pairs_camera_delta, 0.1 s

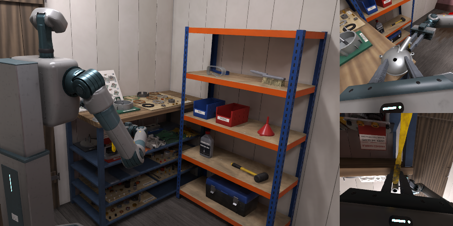R -379 83 1918, -80 -16 58, -60 8 -80, 21. L -489 4 1947, 72 62 31, 15 30 -94, 58. Base. Camera 1470, 4 -96 -28

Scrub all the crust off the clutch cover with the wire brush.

R: position x=-8 y=+1 z=-4 rotation rx=-0.4 ry=+0.2 rz=-0.2 grip=-21 | L: position x=+1 y=+13 z=+2 rotation rx=-1.6 ry=-0.3 rz=+1.0 grip=-1 | base forward=+0 left=+0 turn_left=+0.0
